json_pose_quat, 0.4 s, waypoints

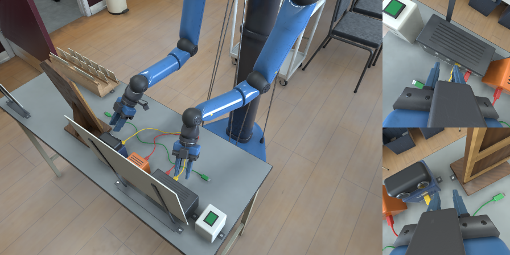R 617 -272 93, 61 -22 -76, -33 -94 1, 33. L 632 112 92, 56 20 -80, 33 -95 0, 33. Base. Camera 1048 477 1035, -51 -39 -77, -60 80 -1
{"right": {"position": [0.617, -0.272, 0.093], "rotation": [0.060, 0.926, -0.156, 0.339], "gripper": 0.033}, "left": {"position": [0.632, 0.112, 0.092], "rotation": [0.054, -0.937, -0.156, -0.308], "gripper": 0.033}, "base": [0.000, 0.000, 0.000]}

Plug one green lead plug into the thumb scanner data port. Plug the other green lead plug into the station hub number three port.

{"right": {"position": [0.594, -0.340, 0.093], "rotation": [0.141, 0.865, -0.356, 0.325]}, "left": {"position": [0.611, 0.141, 0.093], "rotation": [0.122, -0.880, -0.354, -0.292]}}
